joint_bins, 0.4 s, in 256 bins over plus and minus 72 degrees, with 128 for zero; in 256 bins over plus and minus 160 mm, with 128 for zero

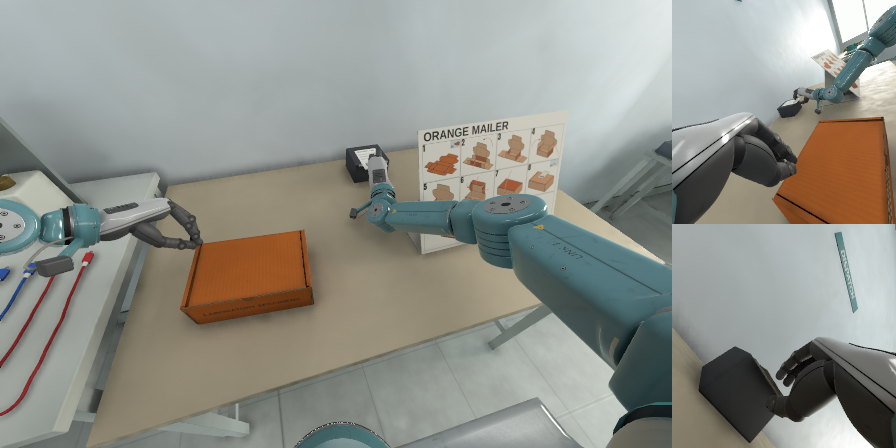R joints 76 24 -106 52 -35 -63 123, 765 -303 77, 80 -38 -47, 50 0 86, 26, tips 15 27 124, 21 67 125, 4 67 125. L joints 92 64 -93 105 117 -31 -18, 519 176 149, -2 -42 -91, -70 65 -29, 0, tips 15 -41 123, 22 -51 125, 5 -49 125. Torso joints 259. Base. Head -14 47. Camera 165 -19 513, 66 -17 -73, -25 -97 0

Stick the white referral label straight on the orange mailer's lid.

128 124 128 120 127 132 130 69 128 128 128 128 128 128 128 128 128 128 128 128 128 128 128 128 0 128 128 128 128 128 128 128 128 128 128 128 128 128 128 128
